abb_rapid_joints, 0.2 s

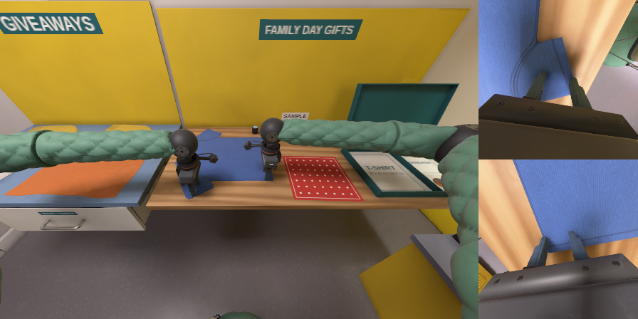R joints 87 45 -93 123 85 -87 -11, 624 -115 14, 0 0 -100, 100 -1 0, 40. L joints 87 53 -95 134 84 -86 -9, 547 170 15, 0 0 -100, -100 0 0, 45. Torso joints 535. Base. Head 0 40. Camera 146 1 503, 76 0 -65, 0 -100 0
T_ROB_R: MoveAbsJ [86.5,44.6,-92.8,123.0,84.6,-87.0,-11.2], vmax, fine, tool0;
T_ROB_R: g_MoveTo 40.3;
T_ROB_L: MoveAbsJ [87.5,53.4,-94.9,133.7,83.9,-85.9,-9.2], vmax, fine, tool0;
T_ROB_L: g_MoveTo 45.0;
Set_torso [534.7];
Set_base [0.0,0.0,0.0];
Set_head [-0.1,40.1];

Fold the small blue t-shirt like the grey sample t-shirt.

T_ROB_R: MoveAbsJ [86.3,44.6,-92.9,122.7,84.4,-86.9,-11.3], vmax, fine, tool0;
T_ROB_R: g_MoveTo 40.5;
T_ROB_L: MoveAbsJ [87.2,53.4,-95.0,133.5,83.5,-85.7,-9.4], vmax, fine, tool0;
Set_base [0.0,0.2,0.0];
